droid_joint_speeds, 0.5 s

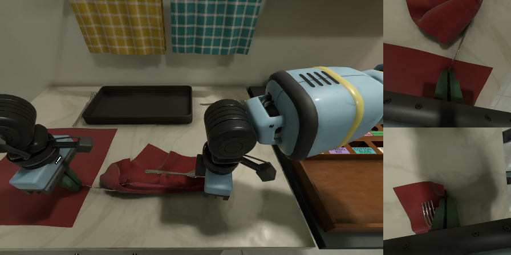R joints 137 23 -106 118 95 -74 11, 406 -51 817, 0 3 -100, -99 13 0, 2. L joints 146 65 -118 128 -86 78 -30, 414 290 822, 0 -1 -100, -100 2 0, 2. Torso joints 303. Base. Head 0 45. Camera 227 0 1206, 71 0 -71, 0 -100 0

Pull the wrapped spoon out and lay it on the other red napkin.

[0.00, 0.00, 0.00, 0.00, 0.00, 0.00, 0.00, 0.97, 0.00, 0.02, 0.00, 0.00, 0.00, 0.01, -0.02, 0.97, 0.000, 0.000, 0.000, 0.000, 0.00, 0.00]
